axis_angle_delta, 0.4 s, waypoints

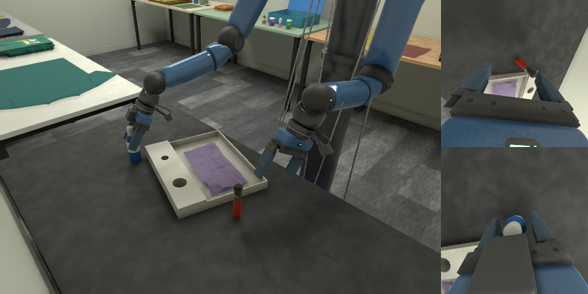R 680 -345 864, 46 -16 -87, -33 -94 0, 66. L 541 161 931, 43 -15 -89, 84 -29 45, 94. Base. Camera 1081 500 1434, -59 -59 -56, -71 71 1

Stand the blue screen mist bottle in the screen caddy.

right position: -0.1 0.0 -0.7; rotation: -0.32 -0.94 0.13 0.5; gripper: 2.9
left position: -0.1 0.0 0.0; rotation: 0.79 -0.38 0.49 0.2
base: 0.0 0.0 0.0
